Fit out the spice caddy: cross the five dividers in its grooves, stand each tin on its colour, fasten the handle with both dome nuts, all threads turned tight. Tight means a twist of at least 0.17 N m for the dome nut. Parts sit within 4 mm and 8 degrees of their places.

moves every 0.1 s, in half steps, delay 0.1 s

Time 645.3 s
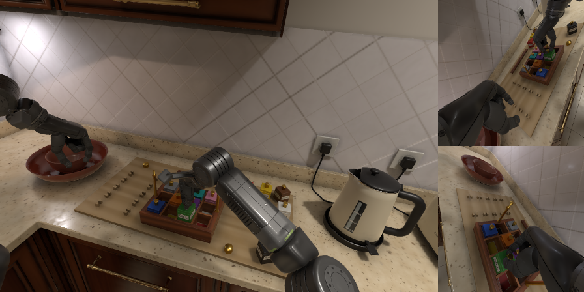C529 R485618375492600498459498591001t516533624i516555626m506545563r490543556l478542551e554600306 L411590380500600499428500430014t515474624i515432625m507457574r490460566l478461559e332578332

R501534498
R501532498
R501520498
R501508498
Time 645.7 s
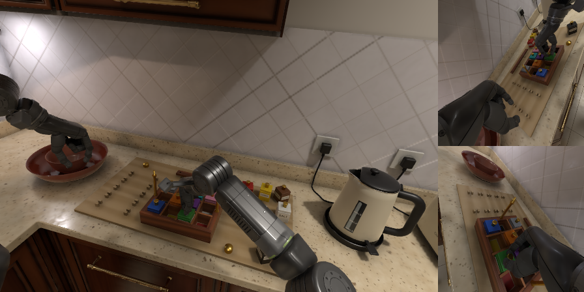C529 R485624375493600498459499591001t516533624i516555626m506545563r490543556l478542551e555604305 L411590380500600499428500430014t515474624i515432625m507457574r490460566l478461559e332578332

hold
Rt500510498i501492497
Rt500506499i501495498
R501498498t500504499i501496499
Rt500502499i500499499
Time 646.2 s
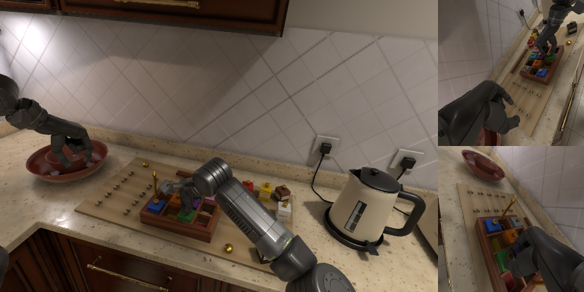C529 R485624375492600498459499591002t516532624i516555626m506545563r490543556l478542551e555604305 L411590380500600499428500430014t515474624i515432625m507457574r490460566l478461559e332578332

R501496498t500500499i499500500
R501494498t501499500i500501500
R501490498t501499500i500502500
R501474498t500498500i500502500
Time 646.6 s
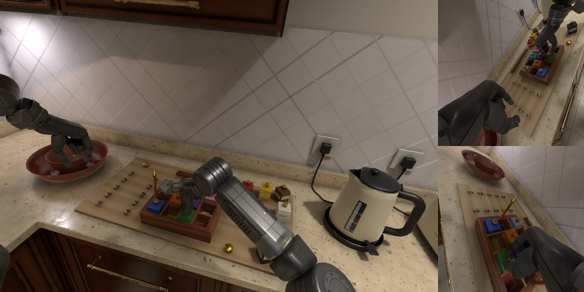C529 R486624375492600498459499591005t516530624i516557626m506545563r490543556l478542551e555604305 L411590380500600499428500430014t515474624i515432625m507457574r490460566l478461559e332578332

R505458503502500499500t500495500i499507500m500500502r500499501l500499501
R518452530502498493500t499493500i499510500r500499502l500500503
R537460561505494488500t499495500m500499507r500498506l501498505e477462525
R553476583506492484500t499499500m500499504r500499504l500499503e474466526
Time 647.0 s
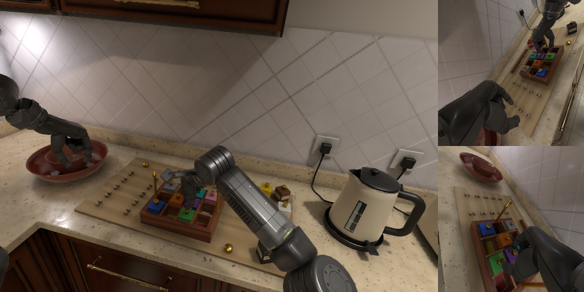C529 R489616381496600500457499590015t516524624i515566626m506544566r490542558l478541554e552598308 L411590380500600500428500430014t515474624i515432625m507457574r490460566l478461559e332578332

R565492589510492483500t500502500m500499507r500499507l501498505e475476523
R574498584509492481500t500502500m500500505
R582500578511492480500m500500505l501499503
R588498568511492480500r500500502
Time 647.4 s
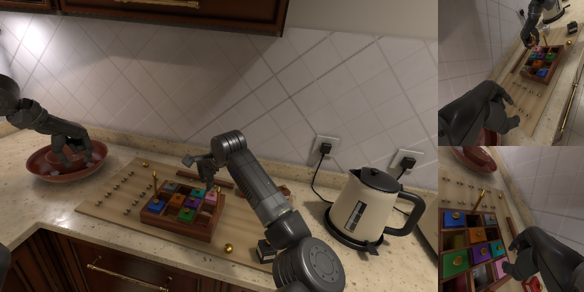C529 R503615399509599505452500588014t516526624i515568626m507543573r490541565l479539559e547594312 L411590380500600499428500430014t515474624i515432625m507457574r490460566l478461559e332578332

R594498560513494480500l500500501
R600498550513494480500
R606500542511492480500
R608504534512492482500
